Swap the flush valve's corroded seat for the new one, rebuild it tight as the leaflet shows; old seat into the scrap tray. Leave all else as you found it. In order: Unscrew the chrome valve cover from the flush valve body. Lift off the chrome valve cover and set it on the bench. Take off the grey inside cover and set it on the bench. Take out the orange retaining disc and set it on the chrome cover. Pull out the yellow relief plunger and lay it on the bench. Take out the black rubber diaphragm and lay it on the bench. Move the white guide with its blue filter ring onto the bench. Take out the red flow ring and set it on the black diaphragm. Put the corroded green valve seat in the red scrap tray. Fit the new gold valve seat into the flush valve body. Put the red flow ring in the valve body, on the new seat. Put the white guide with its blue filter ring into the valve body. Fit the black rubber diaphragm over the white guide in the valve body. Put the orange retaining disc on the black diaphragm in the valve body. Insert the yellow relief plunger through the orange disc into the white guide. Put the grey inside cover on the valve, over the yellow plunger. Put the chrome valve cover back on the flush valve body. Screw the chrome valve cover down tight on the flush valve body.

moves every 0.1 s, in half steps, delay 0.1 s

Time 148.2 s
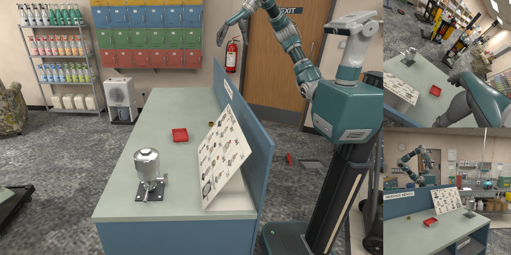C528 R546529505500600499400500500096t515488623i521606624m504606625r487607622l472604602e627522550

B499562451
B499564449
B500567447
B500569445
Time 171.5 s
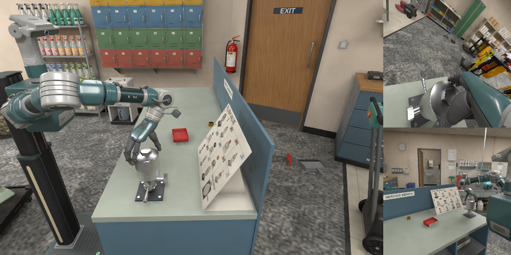C528 R456619422500600500428500430096t515487623i521605624m504606625r488607621l472604602e407549401

Ri500496501m500495500r500494500
Rt500505501i500494500m500495500r500494500
Rm500495500r500494500l500496502
Rt500501500i500501500m500495500r500494500l500496502
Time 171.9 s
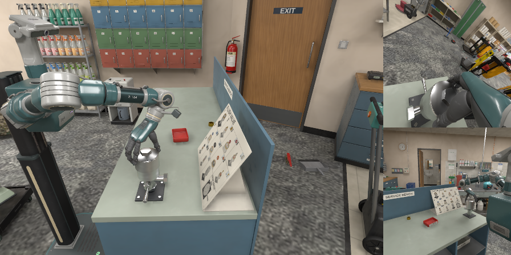C528 R456619422500600500428500430092t515492624i521599625m504599625r488599621l473601604e407549401

Rm500495500r500494500l500496502
Rt500508502i500493501m500499500l500496502
Rt500522503i500486501m500496500
R498498504500496500500t501534502i500482501m500492500
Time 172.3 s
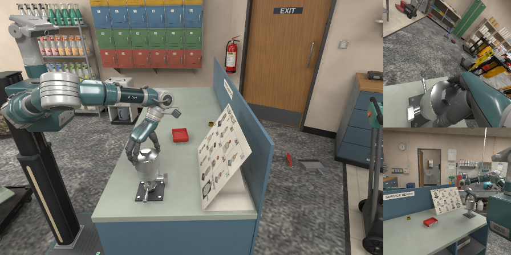C528 R456619422500600500428500430090t515493624i521598626m504598625r488593621l473595607e407549401

R497498502500478500500t501536501i500482501m500491500
R497498502498456501500i499481501m500490500
R496496500498428501500t497533500i500480502m501489500
R497496499500404500500t495533500e471482470
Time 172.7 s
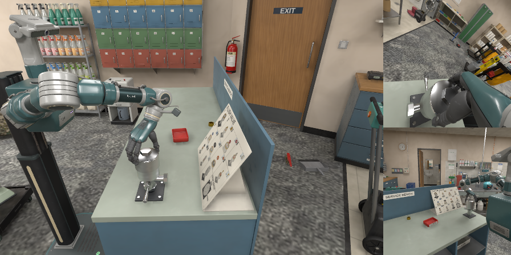C528 R456619422500600500446500416087t519496625i520599625m503598625r487593621l473593608e405547399

R497498499500394500500t494533500
R497498502498394501500e456490452
R495498503498394501500
R495496503500394500500e441528421
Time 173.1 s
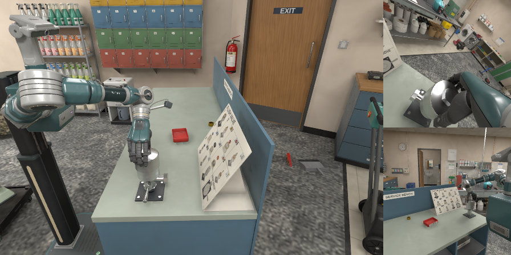C528 R457619422500600500520500402087t515496625i521598625m504598625r488593621l473593608e395545388

R495496503500394500500t499533501r500494501e433556407
R495496503500394500500
R495496503500394500500
R495496503500396500500
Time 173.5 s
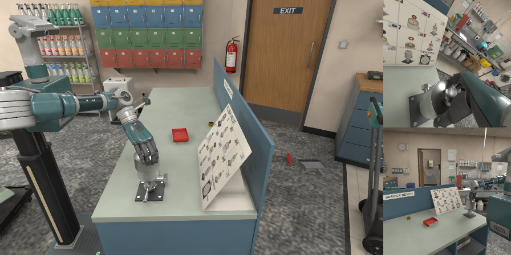C528 R456619422499600499584500445087t515496625i521599625m504598625r487592622l473593608e381556371

R495496503503400501500r501496500
R496498505503404501500e442536464
R496498505503410501500
R496498505501416502500
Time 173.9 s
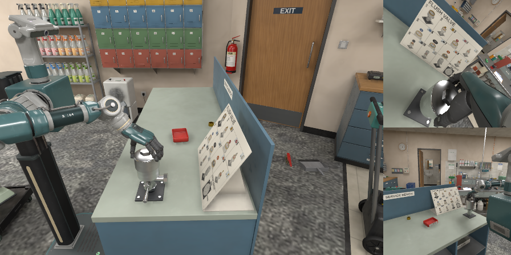C528 R456619421500600499599500515087t513497625i521599625m504599625r487592622l473593608e369564363

R496498505501418502500t501532500i500479501
R496498505501418502500e511530498
R496496505501416502500t503532501i499479502e528538505
R496496505500410504500
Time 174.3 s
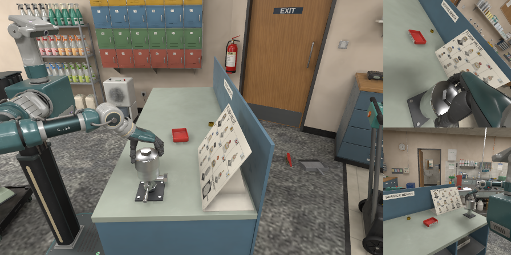C528 R456619421501600499572500569087t512496625i521598625m504598625r487592622l473593608e370570363

R496496505499404503500
R497498506499400503500
R498496504499396503500
R498496504497394502500t504534501r501498500
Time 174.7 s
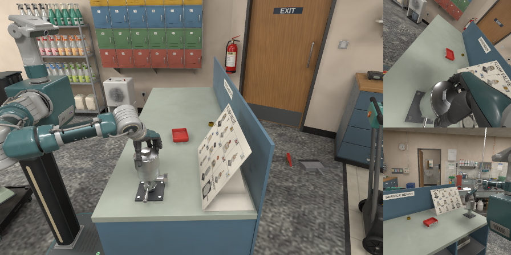C528 R456619421501600501509499600087t513495625i521597625m504597625r487591622l473593608e384572369

R499496505497394502500
R498496504497392502500e583484572
R498496504497392502500t500534501i499481501m501491500r501500500
R498496504496396500500
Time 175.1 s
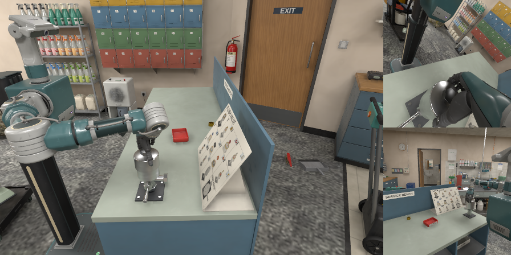C528 R457619422501600502435499576087t517495625i521597625m504597625r487591622l473593608e400571383

R498496504496400500500e551472565
R498496504496410500500e535442561
R498496504496428500500t498534500r500498500e523438552
R497496502498448501500t498520502i499489501m500494500r500499500e514458536
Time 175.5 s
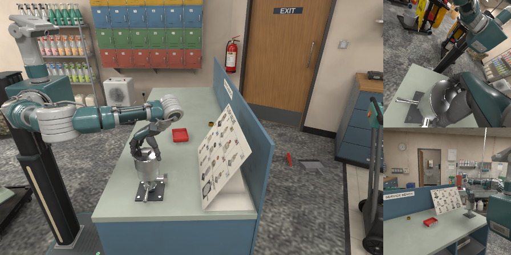C528 R456619422500600501402500517087t517495625i521597625m504597625r488591622l473593608e408562394

R497496502497472499500t499503500i500498500m500499500r499500500
Rt500499500i500501500m500501500r500501500l500501500
R498496501497498499500t499499500i500501500m500502500r500502500l500502499
Rt499499500i500502500m500502500r501503500l500503499
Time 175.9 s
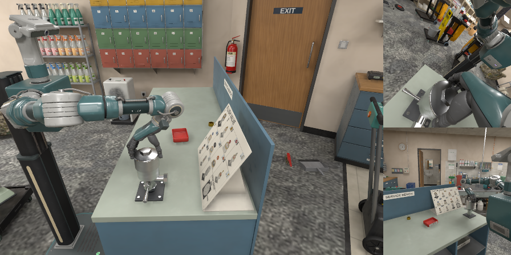C528 R456619422500600501400500499091t518492624i522599625m504598625r488592622l473593608e408560396

R498498501t499499500i500502500m500503500r500504500
R498498501497508499500t498494498i499505500m500508500r500511500l499509496
R498500501497528499500t498488494i499511496m500512497r500515497l500510494
R497500502499554498500t498491496r500514497
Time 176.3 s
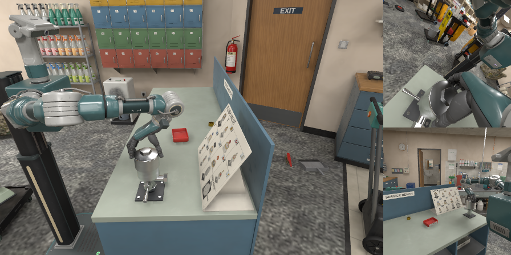C528 R456618422500600500400500504096t517488623i521604625m504604625r488601622l472599605e408560396

R496500500500580500500t499497498i500505497l500505497e477506467
R496498500502598499500
R497498502499606498500e453502442
R495498503499606498500l499504498e439514431
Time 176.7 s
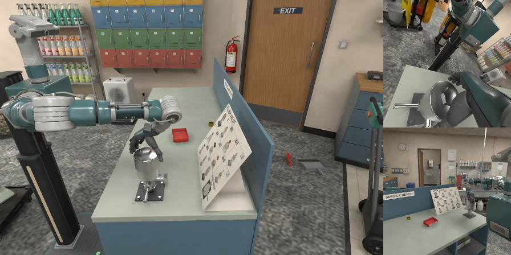C528 R457618422500600500421500561096t515483620i521611621m504611622r488611619l473604602e401561386

R495498503501606497500
R495498503501606497500l500504497
R496498505501606497500l500502498e419500440
R496500505501604497500
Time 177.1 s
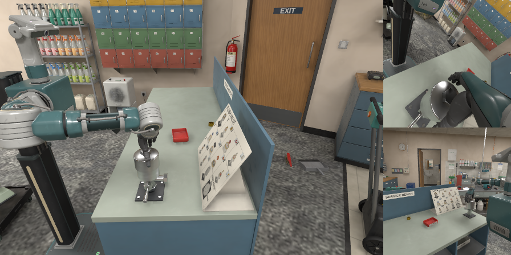C528 R456618422500600499488500599096t515483620i521611621m504611622r488611619l472608600e384563372

R498498504501602497500
R498498504501598497500e434492469
R498498504501588497500
R496498505499576498500
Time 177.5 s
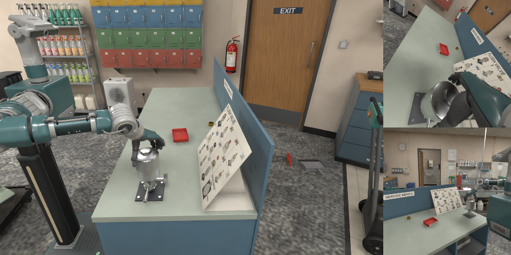C528 R456618421499600500558500581096t515483620i521611621m504611622r488611619l472609599e371561365

R498500504499572498500e477494492
R499498503499572498500e487506494
R499498503499574498500e499520494
R499498503499578498500e512526497
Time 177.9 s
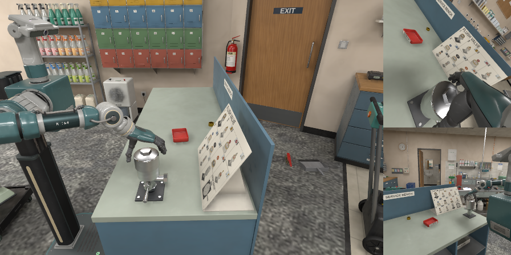C528 R456618422499600500592501540096t515483620i521611621m504611622r488611619l472609599e368562364

R499498503501584497500e527516507
R499498503501590497500
R499498503499598498500
R501498502500604500500
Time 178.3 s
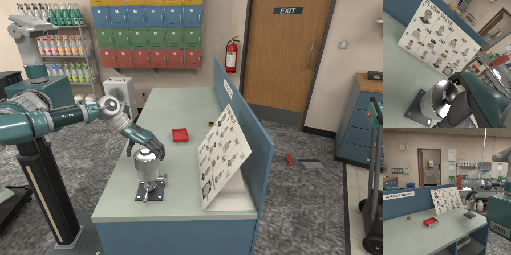C528 R456618422500600501597500477096t515483620i521611621m504611622r488611619l472609599e377561368

R501498502500606500500e580462562
R498500501498606501500
R498498501498606501500e572464574
R498500501498606501500
